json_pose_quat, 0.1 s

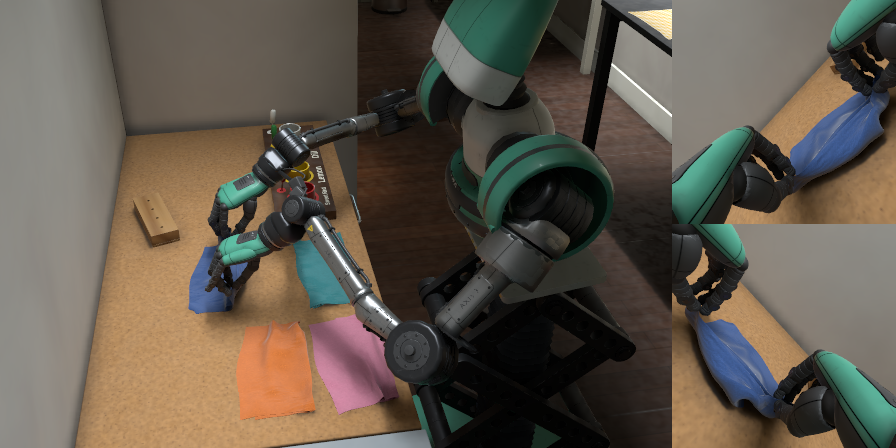R 538 -198 855, 20 0 -98, 95 25 20, 1, tips 15 43 122, 20 56 126, 4 60 123, -13 54 122, -28 56 109. L 538 -26 860, 19 1 -98, -95 23 -18, 0, tips 15 -44 122, 21 -55 126, 4 -59 123, -13 -53 121, -28 -88 110. Base. Camera 497 1131 1763, -11 -82 -56, -99 14 -1
{"right": {"position": [0.538, -0.198, 0.855], "rotation": [0.081, 0.608, 0.788, 0.062], "gripper": 0.001, "thumb": [0.015, 0.043, 0.122], "index": [0.020, 0.056, 0.126], "middle": [0.004, 0.060, 0.123], "ring": [-0.013, 0.054, 0.122], "little": [-0.028, 0.056, 0.109]}, "left": {"position": [0.538, -0.026, 0.860], "rotation": [0.079, -0.616, 0.782, -0.056], "gripper": 0.000, "thumb": [0.015, -0.044, 0.122], "index": [0.021, -0.055, 0.126], "middle": [0.004, -0.059, 0.123], "ring": [-0.013, -0.053, 0.121], "little": [-0.028, -0.088, 0.110]}, "base": [0.000, 0.000, 0.000]}

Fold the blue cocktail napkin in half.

{"right": {"rotation": [0.081, 0.608, 0.788, 0.061], "gripper": 0.000, "thumb": [0.017, 0.056, 0.116], "index": [0.020, 0.044, 0.122], "middle": [0.004, 0.060, 0.124]}, "left": {"position": [0.538, -0.026, 0.861], "rotation": [0.080, -0.616, 0.782, -0.057], "thumb": [0.017, -0.055, 0.117], "index": [0.020, -0.042, 0.121], "middle": [0.004, -0.060, 0.123], "little": [-0.028, -0.089, 0.110]}}
